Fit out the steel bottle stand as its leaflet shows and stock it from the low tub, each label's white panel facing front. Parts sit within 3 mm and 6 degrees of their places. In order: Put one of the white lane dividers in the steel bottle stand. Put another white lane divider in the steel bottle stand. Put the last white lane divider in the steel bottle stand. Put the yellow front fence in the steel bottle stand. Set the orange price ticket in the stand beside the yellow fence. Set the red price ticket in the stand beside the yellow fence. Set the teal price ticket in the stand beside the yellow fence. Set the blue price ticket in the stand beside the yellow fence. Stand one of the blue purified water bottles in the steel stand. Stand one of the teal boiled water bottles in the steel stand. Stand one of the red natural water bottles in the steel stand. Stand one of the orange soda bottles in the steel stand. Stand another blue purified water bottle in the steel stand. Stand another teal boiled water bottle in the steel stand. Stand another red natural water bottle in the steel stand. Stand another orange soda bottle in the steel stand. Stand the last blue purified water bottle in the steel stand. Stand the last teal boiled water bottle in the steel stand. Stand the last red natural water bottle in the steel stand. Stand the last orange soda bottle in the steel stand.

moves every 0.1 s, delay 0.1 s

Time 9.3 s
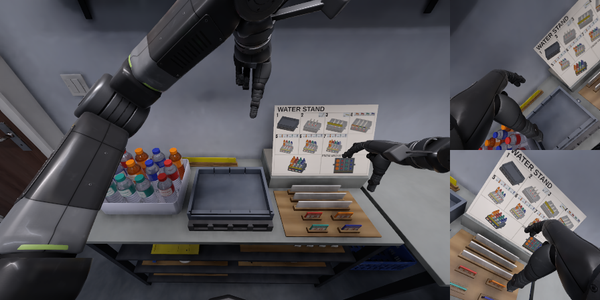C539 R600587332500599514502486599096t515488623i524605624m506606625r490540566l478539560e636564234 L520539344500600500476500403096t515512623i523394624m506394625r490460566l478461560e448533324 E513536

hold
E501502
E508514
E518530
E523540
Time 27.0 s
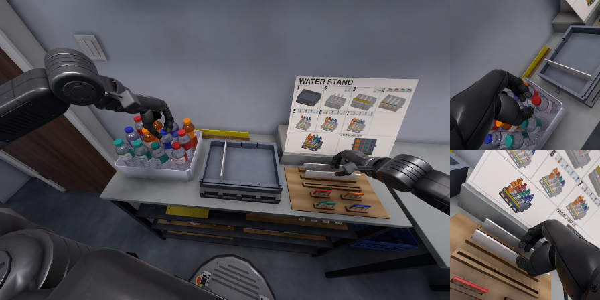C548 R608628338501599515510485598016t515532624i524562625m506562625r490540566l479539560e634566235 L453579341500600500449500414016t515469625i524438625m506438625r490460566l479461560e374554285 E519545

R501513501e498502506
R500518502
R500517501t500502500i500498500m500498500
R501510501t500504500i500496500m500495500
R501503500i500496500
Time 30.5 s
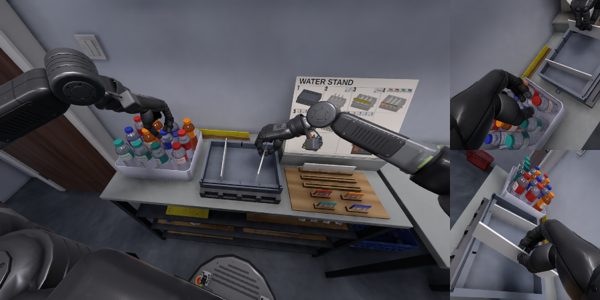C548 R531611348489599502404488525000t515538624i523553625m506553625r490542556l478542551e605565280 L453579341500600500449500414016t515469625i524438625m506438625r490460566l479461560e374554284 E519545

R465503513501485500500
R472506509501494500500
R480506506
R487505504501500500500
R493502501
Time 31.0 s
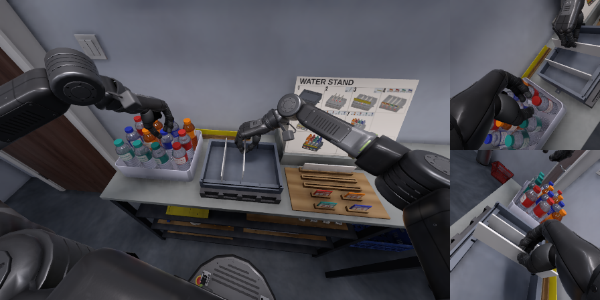C548 R518614353488599501401488511000t515538624i523553625m506553625r490542556l478542551e590568289 L453579341500600500449500414016t515469625i524438625m506438625r490460566l479461560e374554285 E519545

hold
R500499499
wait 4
R501498498
R502498498
hold
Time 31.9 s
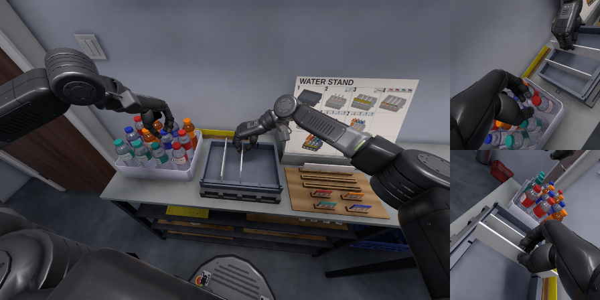C548 R517614353488599501401488511000t515538624i523553625m506553625r490542556l478542551e590568289 L453579341500600500449500414016t515469625i524438625m506438625r490460566l479461560e374554284 E519545

R501498499
hold
hold
R500500499500498499500
R499501499501497499500
R499501499t500509497r500501500
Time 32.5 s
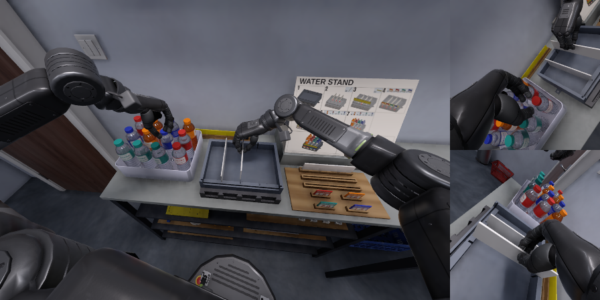C548 R517614353489599501401489509000t515538624i523553625m506553625r490542556l478542551e589568289 L453579341500600500449500414016t515469625i524438625m506438625r490460566l479461560e374554284 E519545

hold
hold
hold
R501500499
R501502499
R501503498
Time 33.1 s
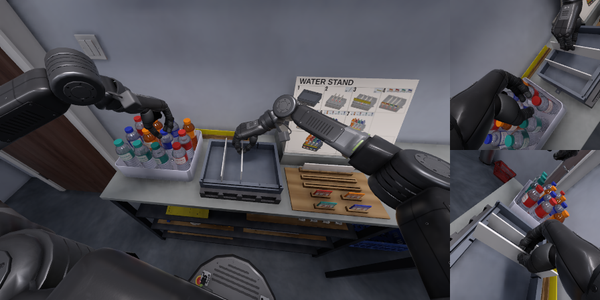C548 R517615353489599502401489508000t515538624i523553625m506553625r490543556l478542551e589568289 L453579341500600500449500414016t515469625i524438625m506438625r490460566l479461560e374554285 E519545

R500502498
R500502499
R500501499
R501501499
R502501498
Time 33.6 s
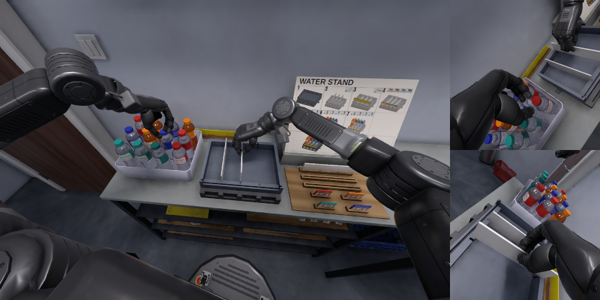C548 R517617353489599502401489508000t515538624i523553625m506553625r490543556l478542551e589569289 L453579341500600500449500414016t515469625i524438625m506438625r490460566l479461560e374554284 E519545

R502501499
R500501499
R500501499
hold
hold
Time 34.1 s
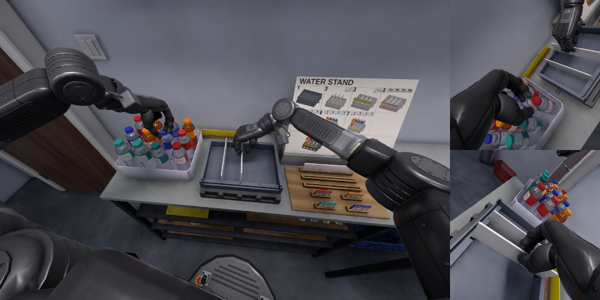C548 R517618353489599502401489508000t515538624i523553625m506553625r490543556l478542551e589570289 L453579341500600500449500414016t515469625i524438625m506438625r490460566l479461560e374554284 E519545

hold
R500503498
R500507498500501500500
R500509498
R501507499
R501507499501500500500e499501501
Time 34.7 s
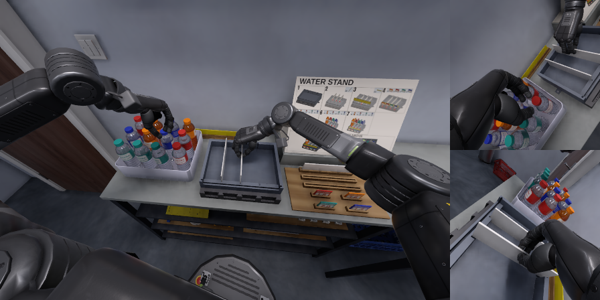C548 R517621353489599502401489509000t515538624i523553625m506553625r490543556l478542551e589572289 L453579341500600500449500414016t515469625i524438625m506438625r490460566l479461560e374554284 E519545

R500508499
R501508499
R501508499
hold
hold
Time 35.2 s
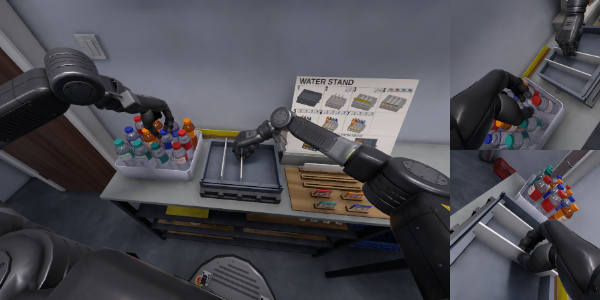C548 R517625353489599502401489509000t515538624i523553625m506553625r490543556l478542551e588573289 L453579341500600500449500414016t515469625i524438625m506438625r490460566l479461560e374554285 E519545

hold
Rt500507498i499497499m500496498
Rt500502499i500499499m500499499
Rt500499500i500501500m500501500
Rt500499500i500501500
Rt500498500i500502500m500502500
R500500499t500498500i500503500m500503500
Rt500496500i500504500m500504500
Rt500497500i500505500m500505500r500499502l500499502
